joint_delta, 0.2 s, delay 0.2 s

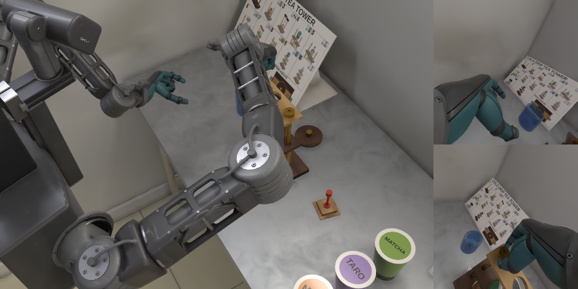R joints 107 21 -102 79 -101 61 -131, 661 -18 1089, 1 0 -100, 97 26 1, 12, tips 17 30 124, 15 68 125, 6 45 63, -10 43 56. L joints 124 40 -147 134 19 -72 -166, 537 173 997, 66 -47 -58, -58 -81 0, 47, tips 15 -4 124, 16 -89 126, 6 -44 74, -10 -40 66. Torso joints 330. Base. Camera -23 -696 2010, 38 50 -78, 73 -68 -8

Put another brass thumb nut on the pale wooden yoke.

R507517499536496508519525t499481500i500519499m500499506r500497505 L500500500501500499500499t500500500i500500500m500500500r500500500 B500500500
